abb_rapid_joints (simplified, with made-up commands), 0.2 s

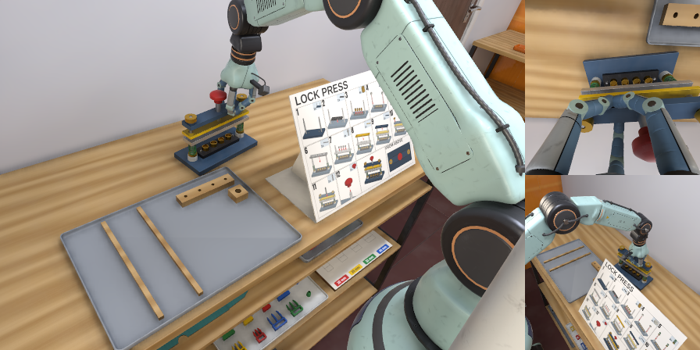R joints 6 47 66 2 55 -71, 656 -64 129, 13 1 -99, 44 90 7, 21, tips 0 -4 144, 7 4 140, -31 32 147. Torso joints 309. Base. Camera -30 428 612, 57 -52 -64, -61 -79 9
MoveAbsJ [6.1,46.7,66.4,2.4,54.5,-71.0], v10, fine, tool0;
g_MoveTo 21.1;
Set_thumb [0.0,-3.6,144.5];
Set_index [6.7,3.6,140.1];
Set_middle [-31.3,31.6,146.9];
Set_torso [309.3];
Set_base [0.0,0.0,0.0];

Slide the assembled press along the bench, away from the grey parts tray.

MoveAbsJ [6.2,46.7,66.1,2.4,54.4,-71.0], v10, fine, tool0;
g_MoveTo 25.8;
Set_thumb [0.0,-6.6,144.5];
Set_index [9.7,5.6,141.1];
Set_middle [-34.2,33.6,146.9];
